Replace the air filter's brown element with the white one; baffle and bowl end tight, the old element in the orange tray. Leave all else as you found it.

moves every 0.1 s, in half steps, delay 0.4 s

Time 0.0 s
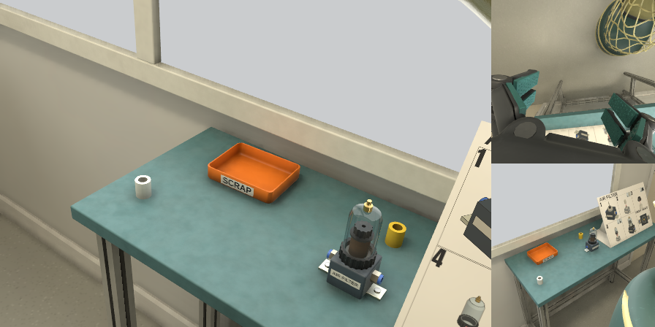C532 R549577266500600500452500588112e449461302

hold
B500500502
B500500509
B500500519
B500500528
R499500504 B500500536
B500500544
B500500552
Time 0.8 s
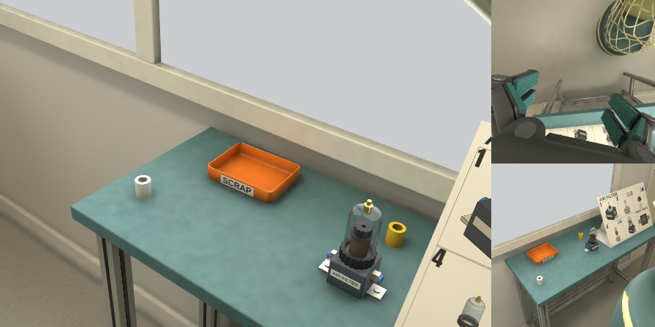C532 R549577269500600500450500587112e449461302

R501498502 B500500559
B500500565
R499500502 B500500570
B500500574
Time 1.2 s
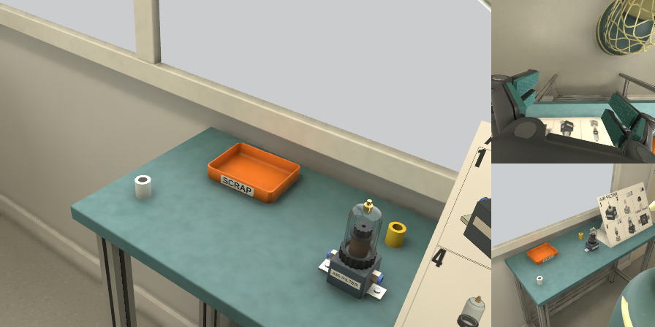C532 R552577288500600500440500580112e449461308

B500500577
B500500579
B500500581
B500500581
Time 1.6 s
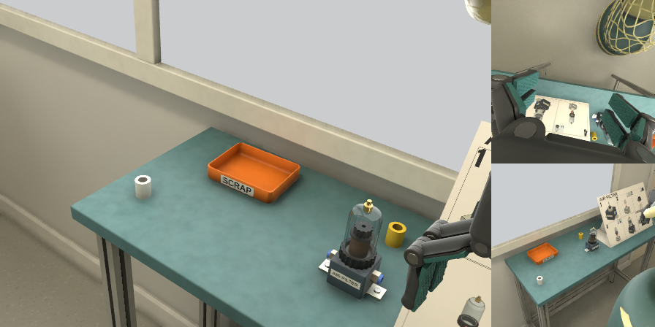C532 R552577321500600500425500567112e447461319

B500500580
B500500578
B500500575
B500500571
